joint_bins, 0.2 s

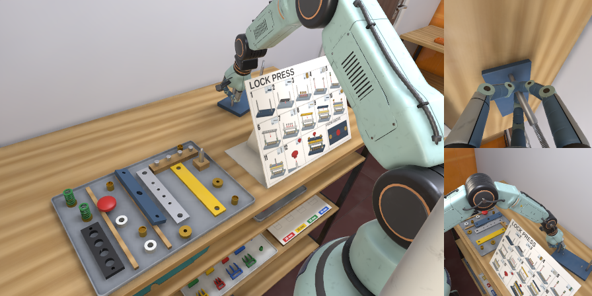R joints 17 49 77 -3 23 9, 673 -224 67, 40 -17 -90, 83 -35 44, 5, tips 0 -4 142, 3 5 144, -17 11 150. Torso joints 309. Base. Camera -29 428 612, 57 -52 -64, -61 -79 9

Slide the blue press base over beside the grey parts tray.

121 122 140 117 123 145 20 128 128 128 128 128 128 128 128 128 128 128 128 128
